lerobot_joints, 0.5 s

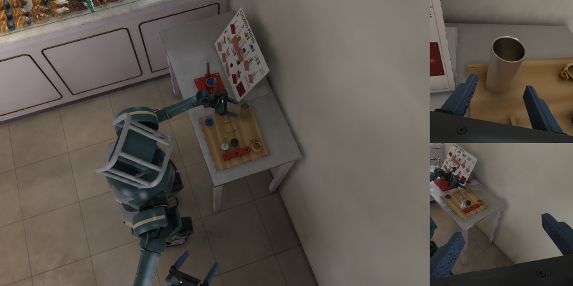R joints 118 124 -51 116 -32 93 -47, 176 -397 545, 69 60 -40, 72 -55 43, 110. L joints 3 23 8 99 -136 53 -25, 540 335 76, 78 -23 -58, -28 -96 -1, 66. Torso joints 440. Base. Camera 193 -478 1819, 10 35 -93, 97 -26 1
{"right_j1.pos": 118.0, "right_j2.pos": 124.4, "right_j3.pos": -50.7, "right_j4.pos": 116.0, "right_j5.pos": -32.5, "right_j6.pos": 93.4, "right_j7.pos": -46.7, "right_grip.pos": 100, "left_j1.pos": 2.6, "left_j2.pos": 22.6, "left_j3.pos": 8.4, "left_j4.pos": 98.9, "left_j5.pos": -136.5, "left_j6.pos": 53.0, "left_j7.pos": -25.4, "left_grip.pos": 60, "t1.pos": 440.1, "forward.pos": 0.0, "left.pos": 0.0, "turn_left.pos": 0.0}

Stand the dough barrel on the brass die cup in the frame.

{"right_j1.pos": 118.0, "right_j2.pos": 124.4, "right_j3.pos": -50.8, "right_j4.pos": 116.0, "right_j5.pos": -32.5, "right_j6.pos": 93.4, "right_j7.pos": -46.8, "right_grip.pos": 100, "left_j1.pos": 6.0, "left_j2.pos": 21.7, "left_j3.pos": 6.5, "left_j4.pos": 94.7, "left_j5.pos": -137.5, "left_j6.pos": 51.7, "left_j7.pos": -25.9, "left_grip.pos": 60, "t1.pos": 440.1, "forward.pos": -0.1, "left.pos": 0.2, "turn_left.pos": 0.0}
